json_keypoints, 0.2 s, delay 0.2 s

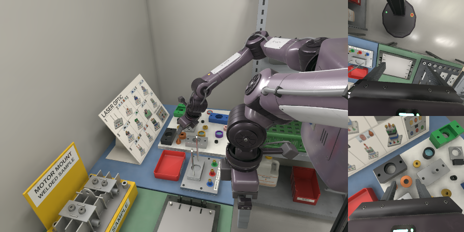R 525 -452 59, 39 -30 -87, -61 -79 0, 52. L 323 130 303, 0 0 -100, 0 100 0, 110. Base. Camera 387 491 782, 15 -82 -56, -99 -12 -9
{"right": {"points": [478.4, -415.2, 163.2, 547.3, -423.1, 58.8, 503.1, -480.3, 59.0]}, "left": {"points": [323.7, 129.8, 423.0, 323.4, 195.2, 303.3, 323.5, 65.2, 302.8]}, "base": [0.0, 0.0, 0.000]}

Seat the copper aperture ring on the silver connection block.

{"right": {"points": [489.2, -420.0, 163.4, 558.6, -430.8, 59.6, 512.4, -486.5, 59.7]}, "left": {"points": [323.1, 129.9, 423.2, 322.8, 195.2, 303.3, 322.9, 65.2, 303.0]}, "base": [-0.1, -0.1, 0.000]}
